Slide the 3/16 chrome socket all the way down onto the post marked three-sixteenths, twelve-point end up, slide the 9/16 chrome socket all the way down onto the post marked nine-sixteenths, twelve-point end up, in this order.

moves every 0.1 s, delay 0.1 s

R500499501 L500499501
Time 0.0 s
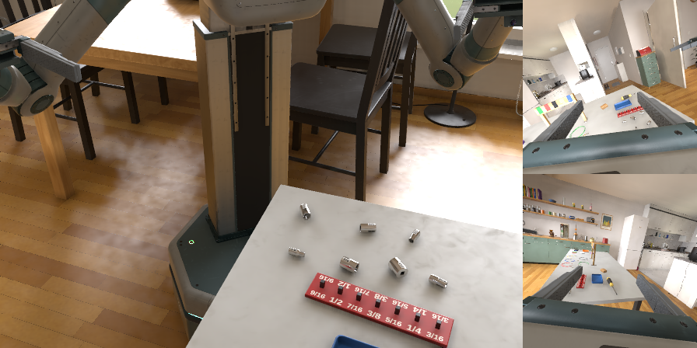C534 R428571401580507440440500420128e375618508 L595568448455507411414521546128e624629561

L496501499500502499500
L488505495502505497500
L477511488503510495500
L467517481505516493490
L459522477506519491500
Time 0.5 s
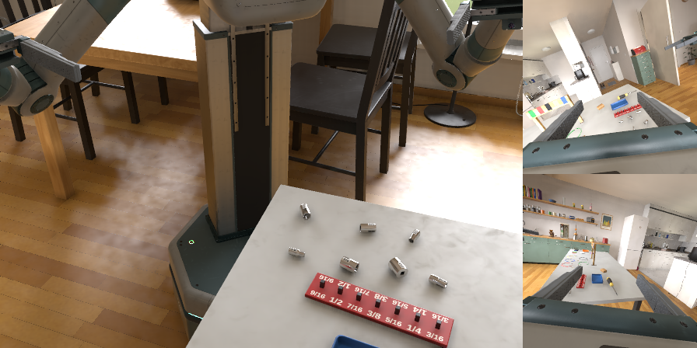C534 R428571401580507440440500420128e375618508 L591570445449511415418523552118e625628558

L455524476507521490490
L453525476507522489500
L453525476507522489490e503484445
L454526476507522489500e498484442
L454527476508522489491e494483441
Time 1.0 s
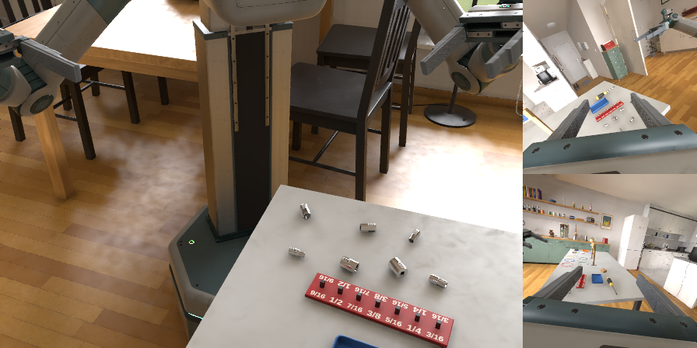C534 R428571401580507440440500420128e375618508 L573580435429526434440527575098e629623541

L455527476508522489500e491482441
L455528476507522489490
L456529476507522489500
L456530477507522489490
L457531477507522489500
